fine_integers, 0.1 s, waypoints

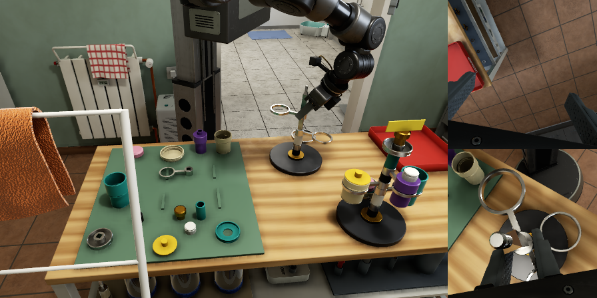R 429 -253 179, -53 9 -84, 17 98 0, 24. L 563 264 393, 0 0 -100, 0 100 0, 110. Base. Camera 636 -1102 647, -40 71 -58, 87 49 0
42865,-25266,17858,-2252,-25634,-621,2417,56297,26350,39259,9,-31410,-4,11000,0,0,0

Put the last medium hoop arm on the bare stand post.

42868,-25284,14671,-2401,-25738,-708,0,56296,26451,39333,16,-31407,0,11000,1,0,-2
